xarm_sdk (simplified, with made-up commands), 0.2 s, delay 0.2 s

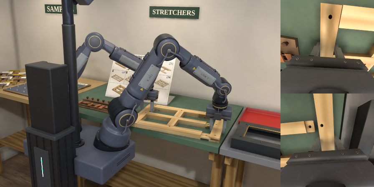R 341 -556 19, 18 3 -98, 12 -99 -1, 45. L 386 -154 16, 0 0 -100, 12 -99 0, 45. Base. Camera -885 -812 560, 84 46 -30, 49 -87 2
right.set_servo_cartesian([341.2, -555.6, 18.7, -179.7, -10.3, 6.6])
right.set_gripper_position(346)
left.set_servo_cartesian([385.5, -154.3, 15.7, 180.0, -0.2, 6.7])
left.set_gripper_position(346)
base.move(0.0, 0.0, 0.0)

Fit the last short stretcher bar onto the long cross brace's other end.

right.set_servo_cartesian([340.0, -544.8, 17.6, -179.4, -10.5, 6.6])
right.set_gripper_position(268)
left.set_servo_cartesian([385.6, -154.3, 16.0, 179.9, -0.2, 6.7])
left.set_gripper_position(269)
base.move(0.1, 0.0, 0.0)
